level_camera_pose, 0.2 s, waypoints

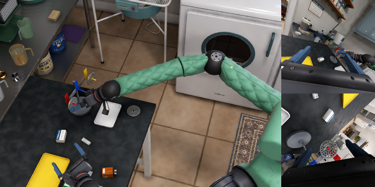R -351 1546 1144, -81 59 2, -39 -50 -77, 110. L -359 1443 812, -56 7 82, 77 -33 55, 110. Camera 1711, -3 79 62, 100 4 0
R412886536419559502461450423110 L410861453444507582577467555110

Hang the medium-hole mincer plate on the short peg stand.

R421882532420559502461450423110
